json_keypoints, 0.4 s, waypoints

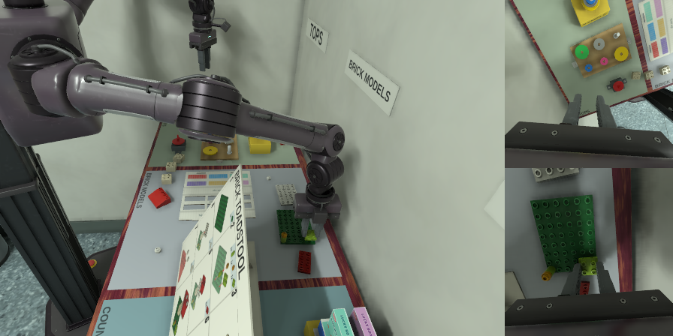R 560 -451 36, 0 -1 -100, 89 -45 0, 24. L 516 202 293, 0 0 -100, -78 -63 0, 25. Base. Camera 146 -841 642, 40 70 -59, 88 -47 4
{"right": {"points": [559.7, -450.6, 156.2, 539.9, -441.2, 36.2, 579.6, -461.2, 36.3]}, "left": {"points": [515.9, 202.2, 412.5, 498.5, 188.1, 292.6, 533.2, 216.2, 292.5]}, "base": [0.0, 0.0, 0.000]}

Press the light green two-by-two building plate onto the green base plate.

{"right": {"points": [558.7, -449.7, 149.1, 549.8, -445.9, 29.1, 567.7, -454.9, 29.1]}, "left": {"points": [515.7, 202.1, 412.5, 498.3, 188.0, 292.5, 533.1, 216.1, 292.5]}, "base": [0.0, 0.1, 0.000]}
